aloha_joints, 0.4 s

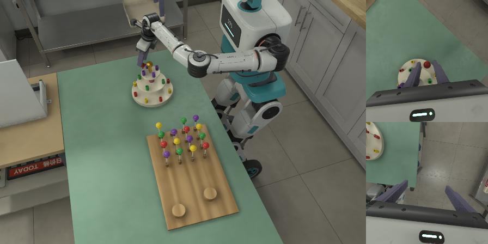R joints 111 79 -87 107 -78 112 -150, 370 -420 232, 0 0 -100, 0 -100 0, 128. L joints 90 -5 -82 66 78 -81 33, 533 -134 138, 22 -21 -95, -61 -79 3, 40. Torso joints 321. Base. Camera 676 1048 1148, -18 -59 -79, -96 29 0
[1.567, -0.088, -1.428, 1.145, 1.367, -1.422, 0.577, 0.31, 1.946, 1.386, -1.515, 1.870, -1.369, 1.953, -2.615, 1.00, 0.321, 0.000, 0.000, 0.000]

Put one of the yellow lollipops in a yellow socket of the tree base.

[1.706, -0.081, -1.350, 1.110, 1.463, -1.536, 0.550, 0.31, 1.945, 1.385, -1.516, 1.871, -1.369, 1.952, -2.614, 1.00, 0.321, 0.000, 0.000, 0.000]
